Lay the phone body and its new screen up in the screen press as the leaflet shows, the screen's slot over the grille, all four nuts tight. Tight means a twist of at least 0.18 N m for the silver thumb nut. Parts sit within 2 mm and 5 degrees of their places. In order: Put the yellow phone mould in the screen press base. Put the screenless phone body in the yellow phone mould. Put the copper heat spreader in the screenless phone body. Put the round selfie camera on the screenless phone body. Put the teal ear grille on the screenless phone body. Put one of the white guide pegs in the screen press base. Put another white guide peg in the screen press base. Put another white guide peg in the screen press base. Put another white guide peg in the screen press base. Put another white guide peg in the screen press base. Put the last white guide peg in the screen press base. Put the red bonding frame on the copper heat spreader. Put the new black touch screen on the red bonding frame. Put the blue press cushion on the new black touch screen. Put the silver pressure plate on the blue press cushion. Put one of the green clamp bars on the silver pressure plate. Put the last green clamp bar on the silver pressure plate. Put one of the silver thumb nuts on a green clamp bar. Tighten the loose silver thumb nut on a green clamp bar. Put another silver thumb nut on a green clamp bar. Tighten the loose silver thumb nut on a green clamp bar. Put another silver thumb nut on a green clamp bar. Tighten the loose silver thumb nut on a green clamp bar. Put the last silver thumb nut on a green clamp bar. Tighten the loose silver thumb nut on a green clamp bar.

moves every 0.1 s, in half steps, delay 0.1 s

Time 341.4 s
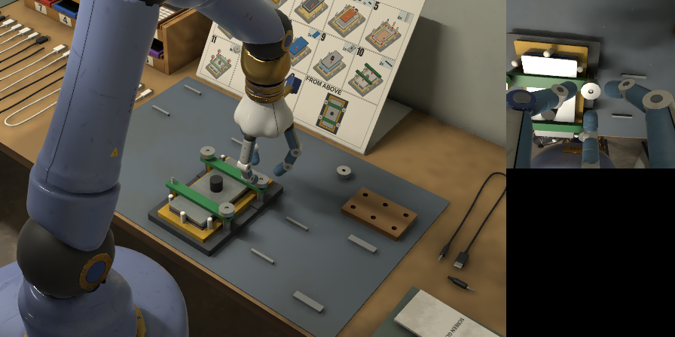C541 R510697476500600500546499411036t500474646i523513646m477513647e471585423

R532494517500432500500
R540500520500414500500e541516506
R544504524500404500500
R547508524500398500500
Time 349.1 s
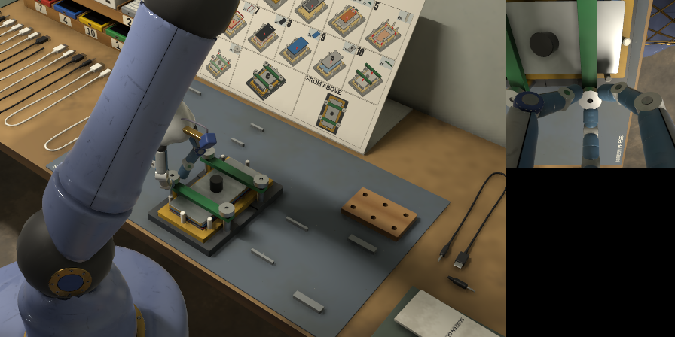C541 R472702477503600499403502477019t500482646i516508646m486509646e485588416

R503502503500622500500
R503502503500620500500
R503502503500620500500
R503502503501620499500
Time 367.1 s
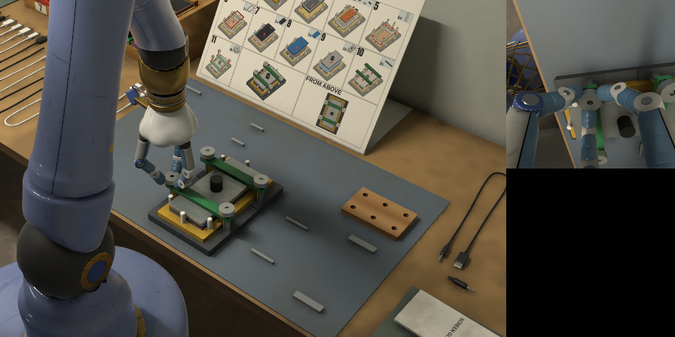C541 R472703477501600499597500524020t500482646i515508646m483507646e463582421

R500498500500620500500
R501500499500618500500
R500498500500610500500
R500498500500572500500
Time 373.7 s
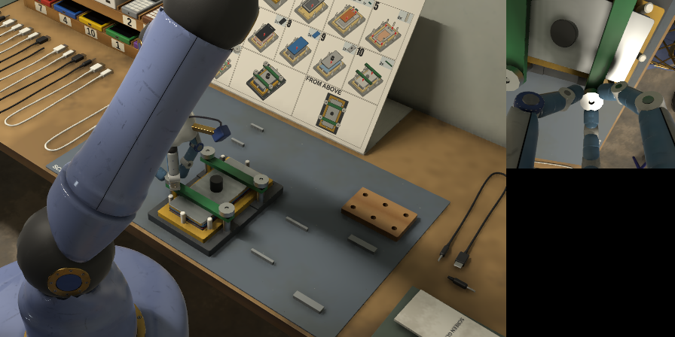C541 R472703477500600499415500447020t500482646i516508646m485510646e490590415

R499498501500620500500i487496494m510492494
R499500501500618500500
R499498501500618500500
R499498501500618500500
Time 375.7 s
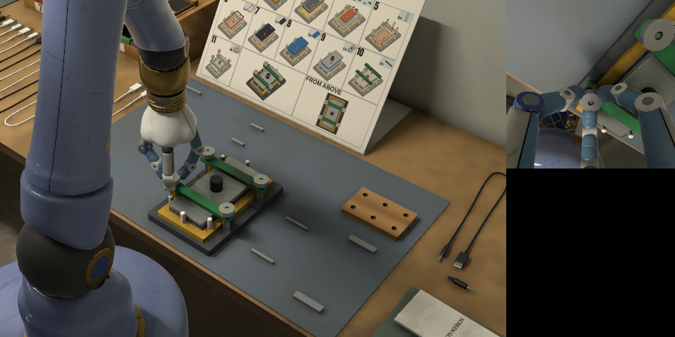C541 R472703477500600500581500442020t500483646i515509645m483509646e461582422

R500498500500546500500
R500498500499512499500
Rt500507497i492496497m510493495
Rt500506498i494498498m508494496
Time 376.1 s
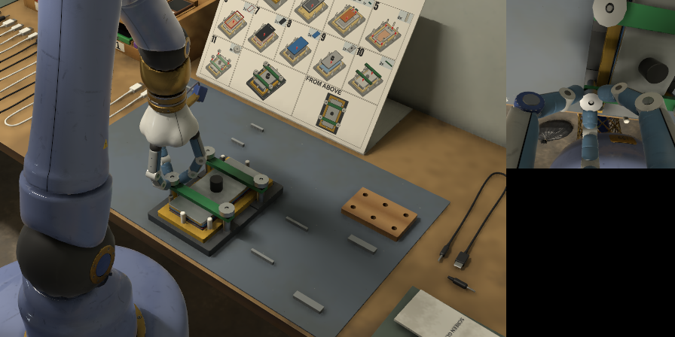C541 R472703477500600500550500413020t500483646i515509645m483509646e459582422

hold
Ri493497497
Rt500505498i495498498m506495497
Rt500502499i498499499m502498499
Rt500499500i501500500m499500500
Rt500499500i501501500m499501500
Rt500498500i502501500m499501500
Rt500498500i502501500m498501500
Rt500495500i504502500m496502500
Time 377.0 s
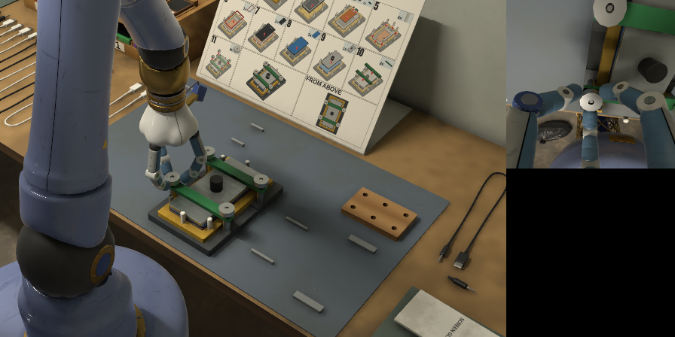C541 R472703477501600499550499413025t500480646i517510646m481510646e459582422

Rt500495500i504502500
Rt500496500m498502500
hold
R500500500500492500500i501501500
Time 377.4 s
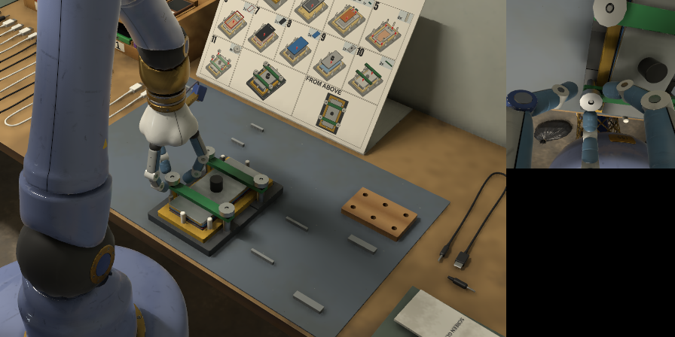C541 R472703477501600499550499413033t500475646i521512646m478512646e459582422

R500500500500452500500
R500500500500410500500
R501500499500388500500
R501500499499382501500
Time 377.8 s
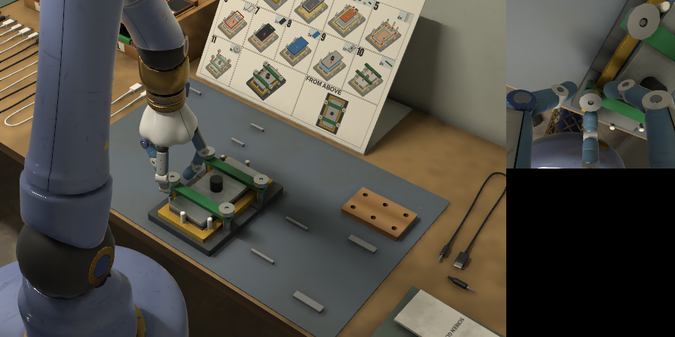C541 R472703477501600499582499443035t500475646i522513646m478513647e460582422

R500500500499380501500e520502495
R499500501500380500500
R500498500500382500500
R500498500499382501500
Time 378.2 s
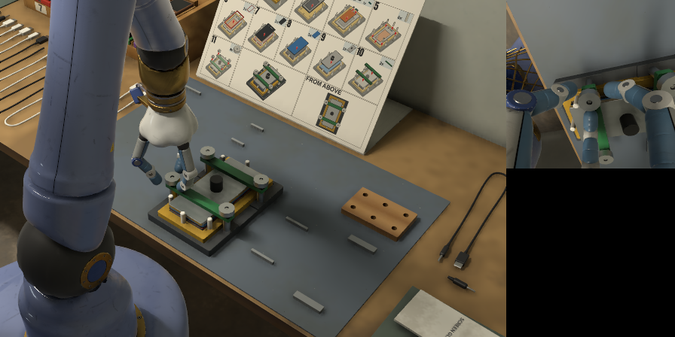C541 R472703477501600500597499525035t500475646i522513646m478513647e463582421

R500500500499380501500
R500500500499380501500
R500500500500382500500
R500500500499382501500e527504494
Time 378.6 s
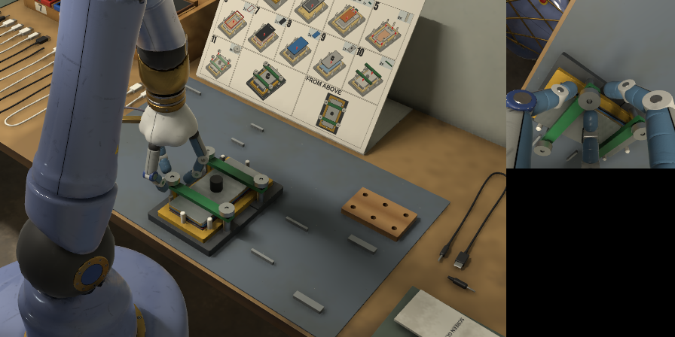C541 R472703477501600499543500590035t500475646i522513646m478513647e466582420

R500500500499382501500
R501500499500382500500
R500500500500382500500
R500498500499382501500
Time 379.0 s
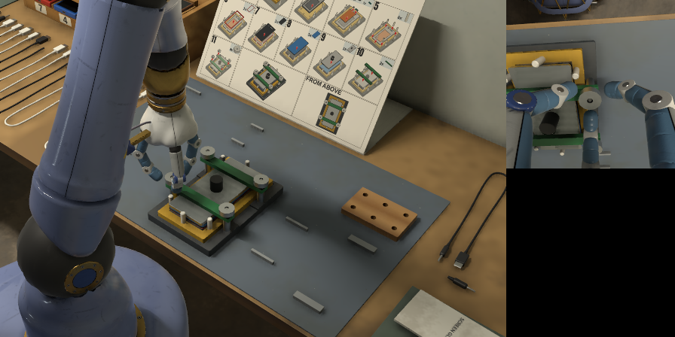C541 R472703477501600500460501592035t500475646i522513646m478513647e471583419

R500500500499380501500
R500500500500380500500e541512492
R500500500500382500500
R500500500500382500500
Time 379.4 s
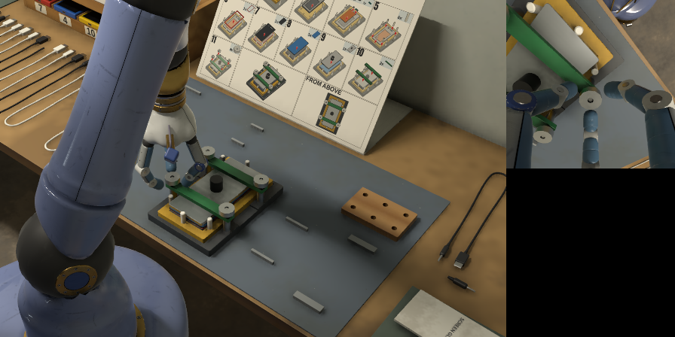C541 R472703477501600500404501528035t500475646i522513646m478513647e478585417

R500500500500382500500
R500498500500382500500
R501498499499382501500
R500500500500382500500
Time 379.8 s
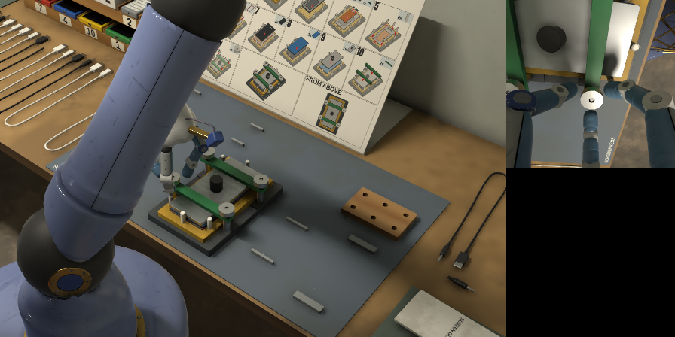C541 R472703477501600499416500445035t500475646i522513646m478513647e488590416

R500500500500382500500
R499500499500388500500
R500500500500430500500
R500500500500474500500
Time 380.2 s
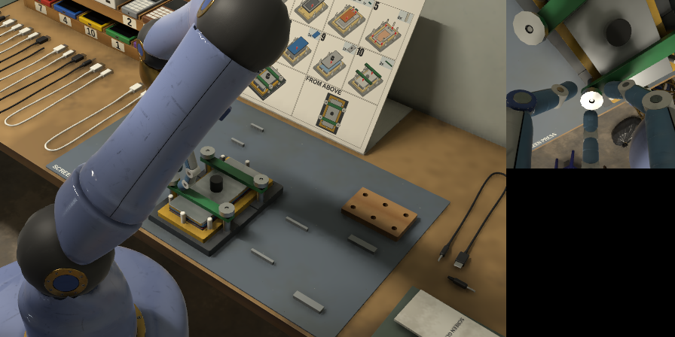C541 R472703477501600500482500402035t500475646i522513646m478513647e500597414

hold
hold
Rt500502500i499499500m502499500
Rt500508500i494496500m507496500
Rt500511500i491494500m510494500
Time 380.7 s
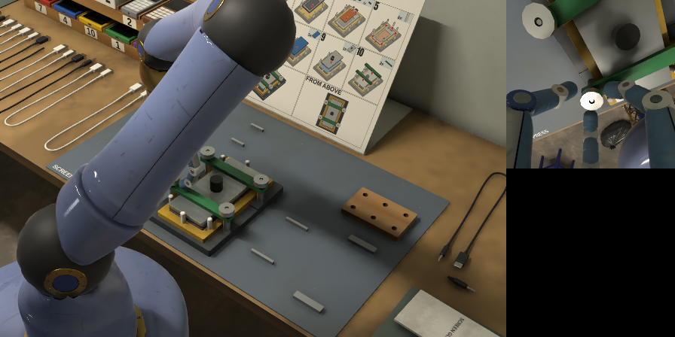C541 R472703477501600500486500401035t500475646i522513646m478513647e501598414

Rt500511500i490494500m509494500
Rt500502499i497498499m504498498
Rt500509494i488493492m513493491
Rt500516490i478488485m523487484
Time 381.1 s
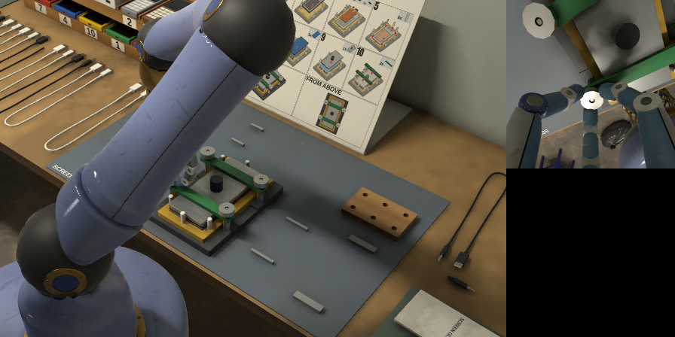C541 R472703477501600500486500401021t500483648i517509648m484509648e501598414

Rt500519489i475486483m525486482
R500498500500508500500
R500498500500544500500m524487484
R501498499500586500500e466474502
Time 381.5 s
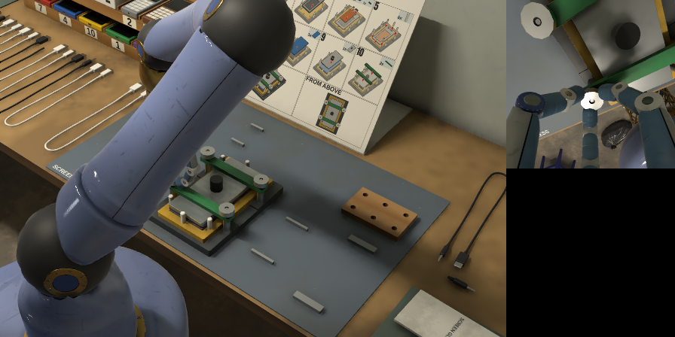C541 R472703477501600499484500401018t500484645i516509646m485508646e501598414

R501498499500608500500t500515492i478488486m522489487
R500498500500612500500t500518490i476487483m524488484
R500498500500612500500
R500498500500610500500i476487484
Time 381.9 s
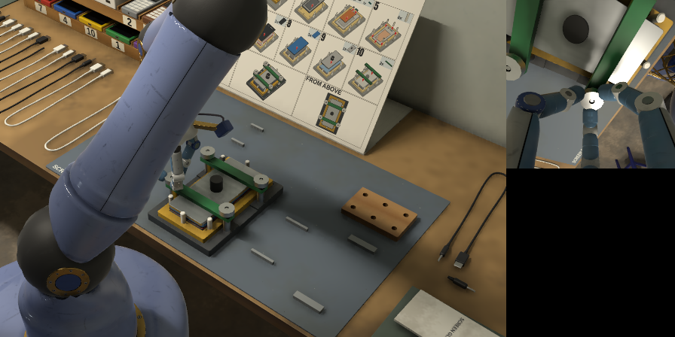C541 R472703477501600499424500435018t500484645i516509646m485508646e492592415

R499498499500610500500m523488485
R499498499500612500500
R497498500500612500500
R497498500500610500500
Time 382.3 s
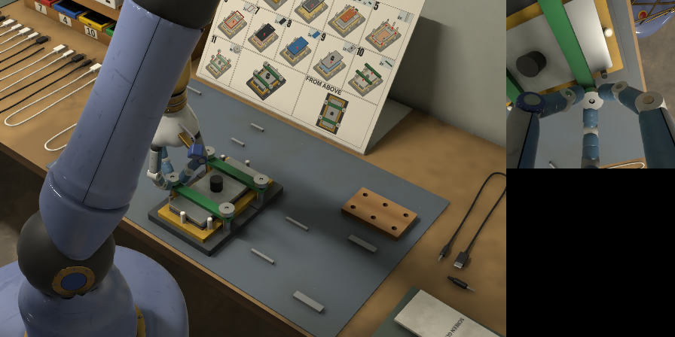C541 R472703477500600500401500510018t500484645i516508646m486508645e481586417

R499498501500610500500
R499498501500612500500
R499498501500612500500
R497498503500612500500
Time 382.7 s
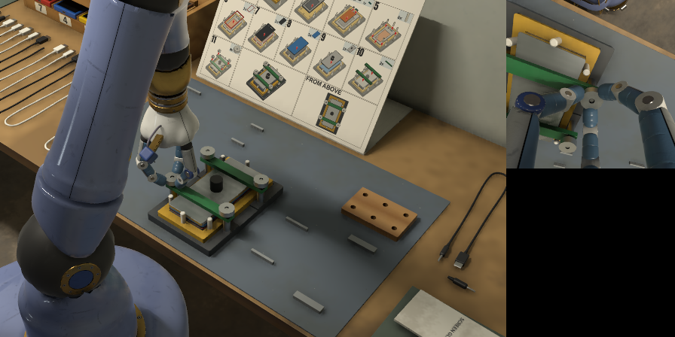C541 R472703477500600499439501579018t500484646i517508645m486508645e473584418

R497498503501610499500e481496504
R497498503501610499500
R497498503500610500500
R498498504500610500500
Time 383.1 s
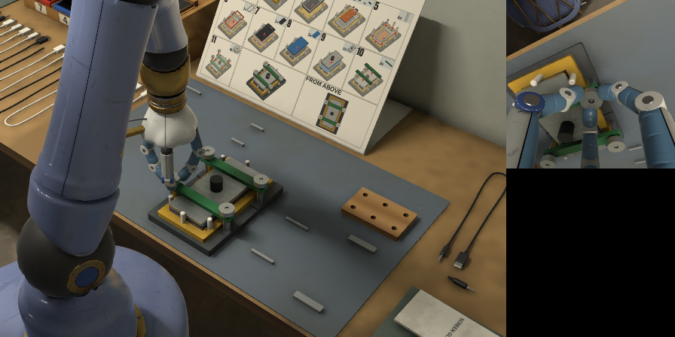C541 R472703476501600500515500599018t500483646i516508645m485508645e469583419

R498498504500604500500
R498498504501598499500i475489484
R500498506501588499500
R501498504500576500500i474494485m521484485
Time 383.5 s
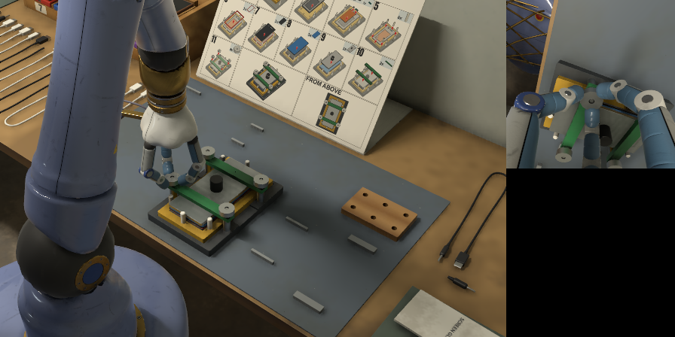C541 R472703476501600499579500561018t500483646i517504645m487511645e465582420

R501498501500568500500i475497487m520481485
R501498501501560499500i474500487m519478485
R501498501501554499500i474501487m518477485
R503498500500548500500i474502487m518475484
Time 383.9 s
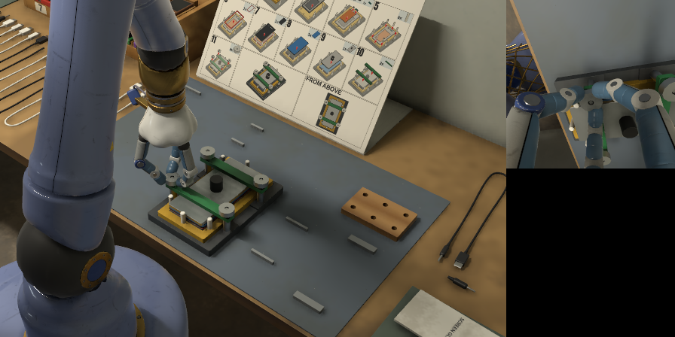C541 R472703477501600499599500515018t500484645i516501644m488514645e463582421

R503498500500544500500i473503487m517475484
R503498500500542500500m516474484
R503498500501538499500i472504487m516473484
R503498500501534499500t501518490i472505487m515472484
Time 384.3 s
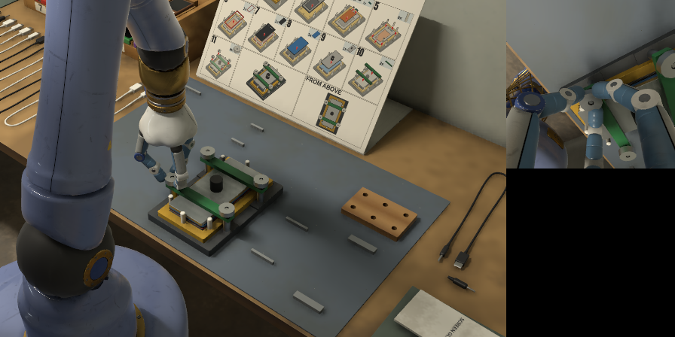C541 R472703477500600499598499483018t500484645i516501644m488514646e462582421

R501498499500532500500t501519490i472506487m515471483
R501498499500532500500
R501498499500528500500t501519490i472508487m514469483
R501498499500524500500
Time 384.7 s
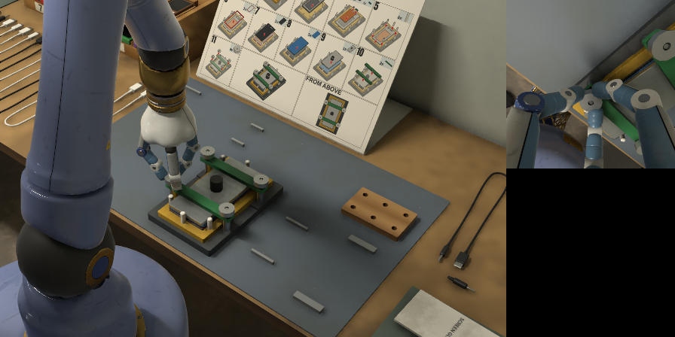C541 R472703477501600500592499460018t500484645i516501644m488514646e461582421

R501498499500516500500t501519489i472509487m514468482
hold
hold
Rt501519489i482498490
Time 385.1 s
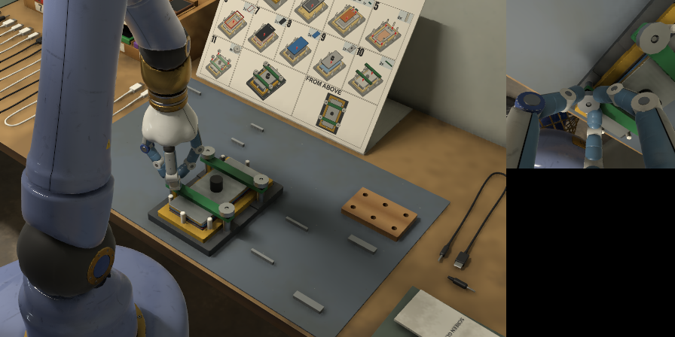C541 R473703477501600500587499450018t500483645i508511643m486513646e461582422

Rt501515492i497495498m515477486
Rt500506498i504499503m506493497
Rt500500499i507501504m500501500
Rt500499500i507501504m499501500
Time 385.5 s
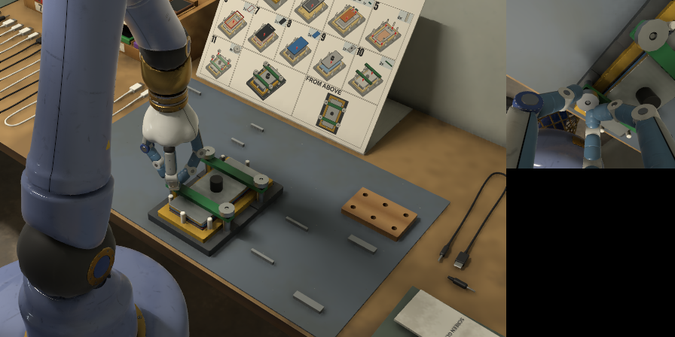C541 R473703477501600500586499450020t500481646i496516637m486512646e461582421

Rt500499499i507501503m498500499
Rt500498500i507501503m498500500
Rt500495500i513501504m495501500
Ri518503506m495500500
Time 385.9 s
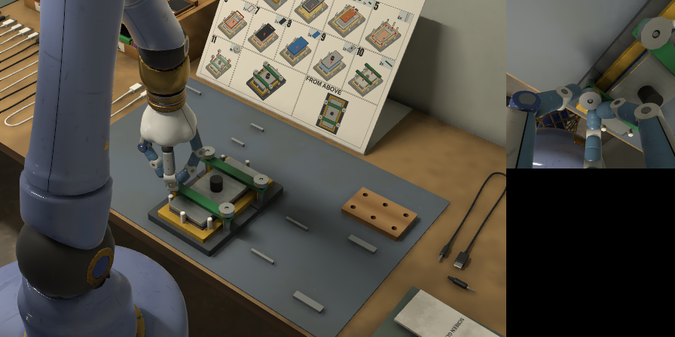C541 R472703477501600500586499450024t500479646i499518639m484514646e460582421

Ri521499506m496499500
Ri515496504m497499500
R500498500t500499501i506495502m498499500
R500488500
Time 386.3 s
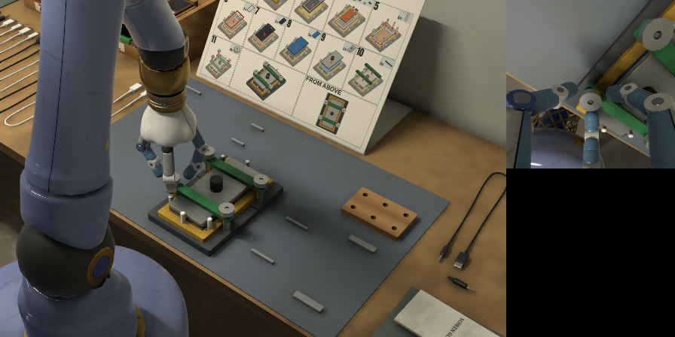C541 R472703477501600500587499450036t500475646i522516646m479514646e460582421

R500476500
R500472500
R500476500i500499500
hold
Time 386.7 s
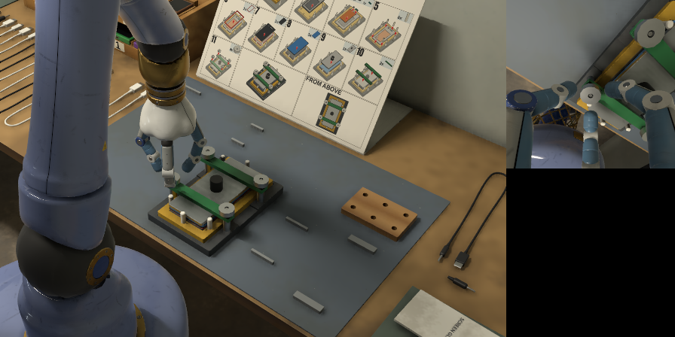C541 R472699477501600500587499450036t500474647i522514647m478513646e459581419

R500496500
hold
hold
R501502499500488500500
R501506499500474500500
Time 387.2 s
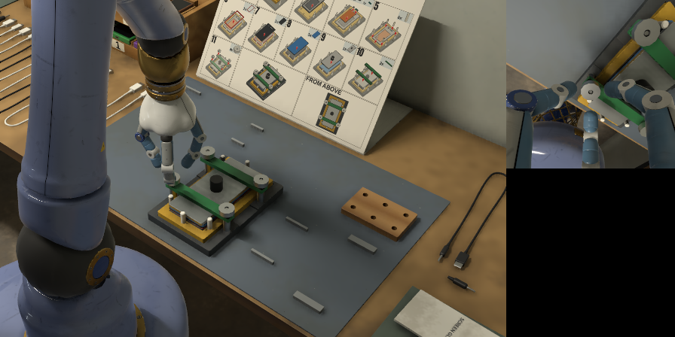C541 R472697477501600500587499450036t500474647i522513647m478513646e458580418

R500508500500462500500
R500510500500458500500
R500512500500456500500
R500514500500460500500
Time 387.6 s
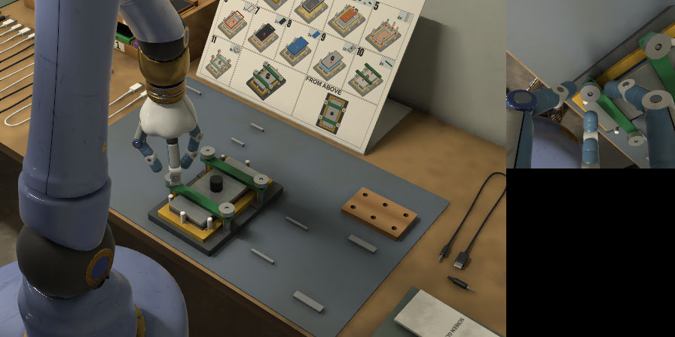C541 R472699477501600500595499469036t500474647i522513647m478513646e459581419

R500516500500476500500
R499514499500490500500
R499508499
hold
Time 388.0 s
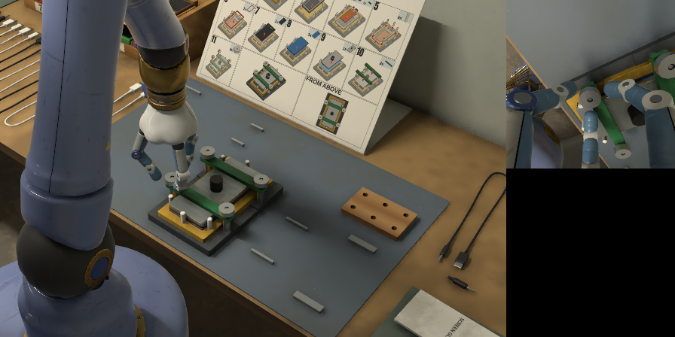C541 R472702477501600500600499491036t500474647i522513647m478513646e461582421

hold
Rt500503500i498499500m502499500
Rt500509500i493496500m507496500
Rt500513500i490494500m510494500
Rt500506500i490494500m510494500
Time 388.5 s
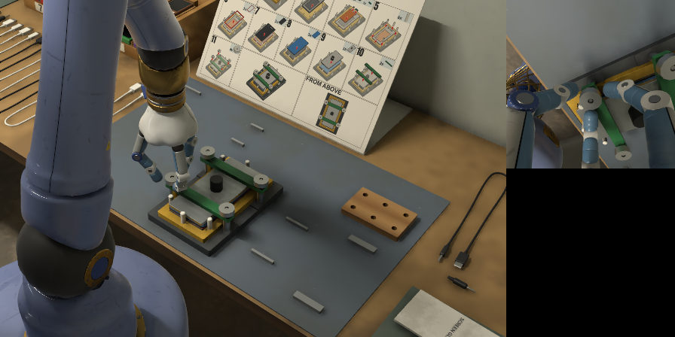C541 R472703477501600500600499491030t500478647i520512647m480512646e461582421

Rt500502499i499499499m501499499
Rt500512494i487492492m513492492
Rt500523487i474485481m525485482
Rt500529482i467481473m533481474
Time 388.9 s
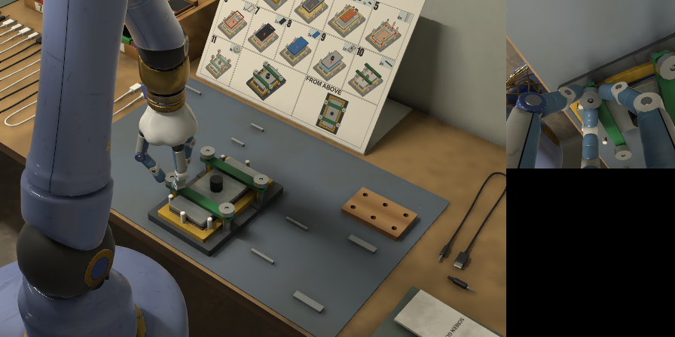C541 R472703477501600500600499491021t500483647i516509647m484509647e461582421

R500500500500502500500
R501498499500508500500i468484475
R503498500500516500500i467489477m532479474
R503498500500524500500m531478474
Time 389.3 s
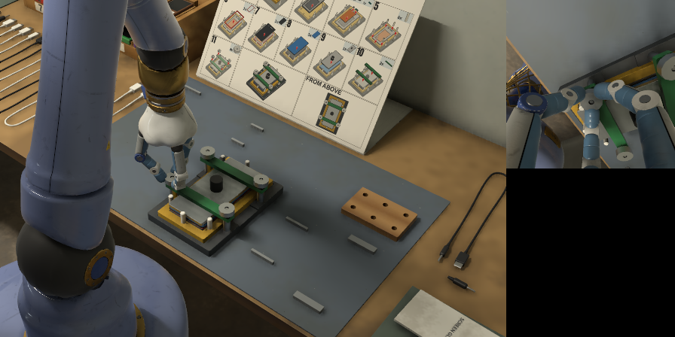C541 R472703477501600500599499489017t500485646i516504645m485511646e461582421

R503498500500532500500
R503498500500534500500i466491477m530476474
R503498500500534500500i465493477m529475474
R503498500500534500500i464495477m528474474
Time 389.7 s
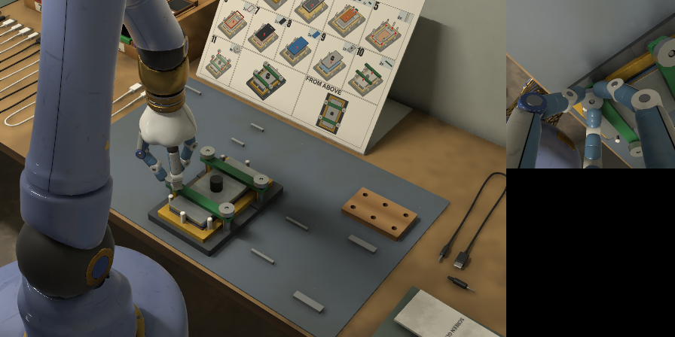C541 R472703477500600499596499473017t500485646i517502645m487512646e461582421

R503498500501532499500i463496477m526472474
R504498502501528499500
R504498499500526500500i463499478m524469474
R504498499500526500500t501526484i462501478m523467474
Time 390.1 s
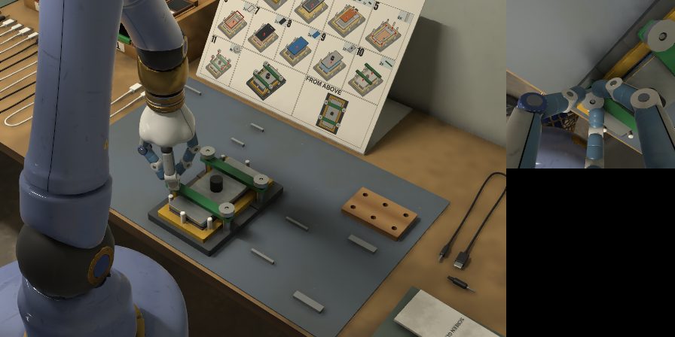C541 R471703477501600499587499451018t500485646i517500644m489515645e460582421

R504498499500522500500
R504498499500514500500t501526484i463504479m522464474
R500496494500508500500t501526484i466507481m523463473
hold
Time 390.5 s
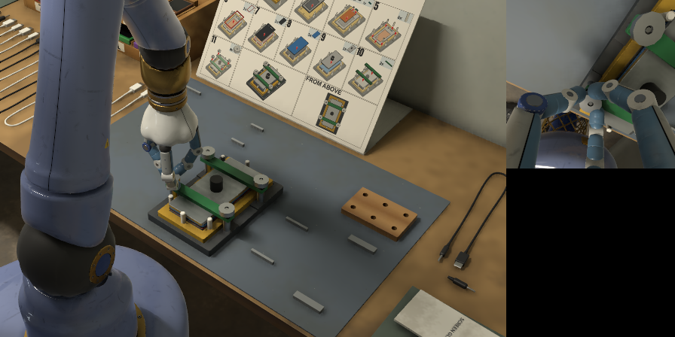C541 R472703477500600499580500440016t500485646i513498643m488516646e460582422

Rt501526484i466510482m523462472
Rt501520489i473508488m520468479
Rt500507497i490502497m509490495
Rt500499500i500500499m500500501
Rt500499500i500501499m499500500
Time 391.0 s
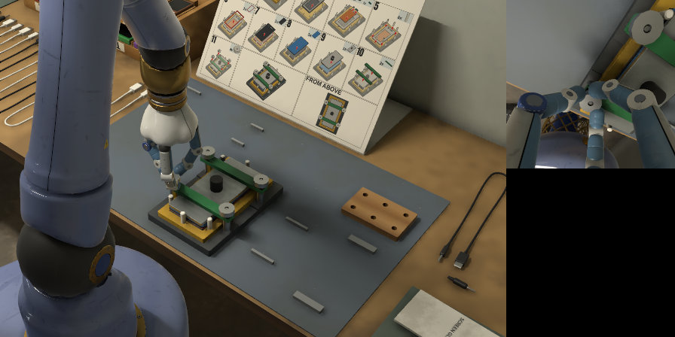C541 R472703477500600500579500439017t500485646i514498644m488516646e460582422

Rt500499499i500502499m498500500
Rt500499499i500502499m497500499
R500500497t500495499i504506500m494501500
Rt500492500i507509501m491499500
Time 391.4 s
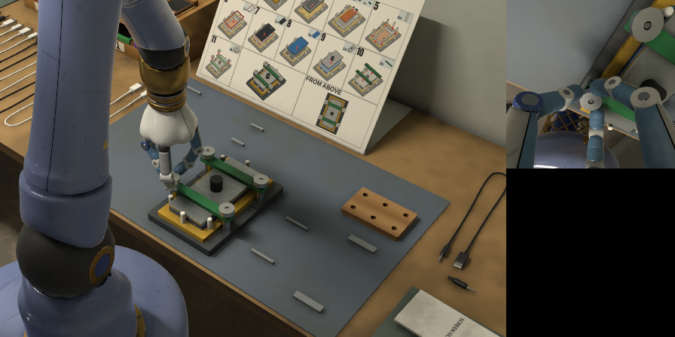C541 R472703477500600500579500438024t500481646i518498644m485517646e460582421

Ri508511503m493497501
Ri503511503m497496501
R500496500i499507502
R500486500m500498500
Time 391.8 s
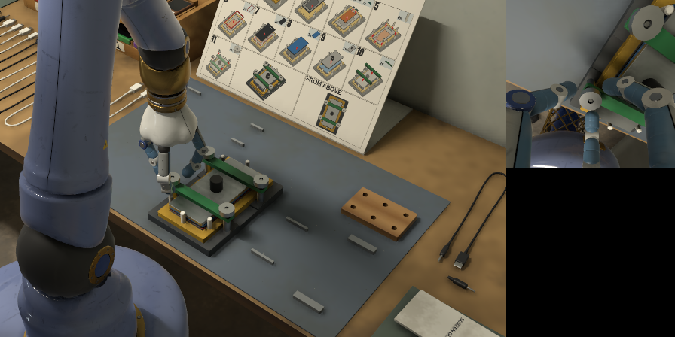C541 R472703477500600500579500438037t500474646i524511647m478514647e460582421

R500476500
R500474500
R500478500
R501486501
